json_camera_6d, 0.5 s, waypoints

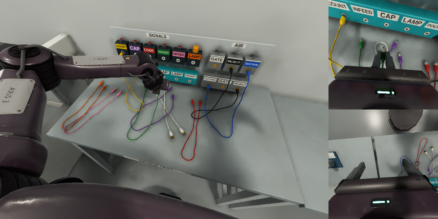R 442 36 229, 0 62 79, -97 -19 15, 110. L -26 -121 732, 9 -3 100, 99 10 -8, 13. Base. Head 14 52. Camera 585, 0 -61 -79
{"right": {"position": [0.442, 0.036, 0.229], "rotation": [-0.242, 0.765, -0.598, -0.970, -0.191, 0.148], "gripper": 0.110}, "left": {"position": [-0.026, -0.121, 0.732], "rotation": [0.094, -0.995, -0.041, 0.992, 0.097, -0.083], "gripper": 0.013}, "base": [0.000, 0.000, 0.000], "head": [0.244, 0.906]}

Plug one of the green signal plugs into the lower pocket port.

{"right": {"position": [0.444, 0.037, 0.230], "rotation": [-0.242, 0.764, -0.598, -0.970, -0.192, 0.147], "gripper": 0.110}, "left": {"position": [0.079, -0.130, 0.714], "rotation": [0.166, -0.985, -0.045, 0.976, 0.170, -0.136], "gripper": 0.000}, "base": [0.000, 0.000, 0.000], "head": [0.243, 0.906]}
